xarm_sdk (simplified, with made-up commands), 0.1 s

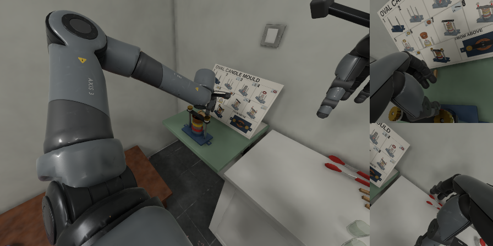R 501 69 393, 0 0 -100, 100 0 0, 96, tips 17 -13 122, 29 106 124, 6 107 125, -18 107 121. L 559 430 148, 0 0 -100, -87 -50 0, 34, tips 12 -23 123, 26 -73 124, 6 -73 125, -13 -40 67. Camera 105 67 542, 49 60 -63, 77 -64 0
right.set_servo_cartesian([501.0, 69.3, 393.4, -180.0, 0.1, 90.0])
right.set_gripper_position(850)
right.move_thumb(16.8, -12.7, 121.9)
right.move_index(29.1, 105.9, 123.5)
right.move_middle(5.6, 107.0, 124.6)
right.move_ring(-18.0, 106.8, 121.1)
left.set_servo_cartesian([559.1, 429.7, 147.6, 179.9, 0.3, -60.0])
left.set_gripper_position(298)
left.move_thumb(12.0, -23.2, 122.6)
left.move_index(25.9, -73.3, 124.4)
left.move_middle(5.6, -73.5, 124.7)
left.move_ring(-13.1, -40.3, 66.7)

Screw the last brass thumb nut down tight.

right.set_servo_cartesian([500.9, 66.5, 393.9, -180.0, 0.0, 90.0])
left.set_servo_cartesian([555.8, 404.9, 147.9, 180.1, 0.1, -59.9])
left.set_gripper_position(291)
left.move_thumb(16.6, -23.8, 123.1)
left.move_index(26.1, -72.8, 124.7)
left.move_middle(5.6, -72.7, 124.6)
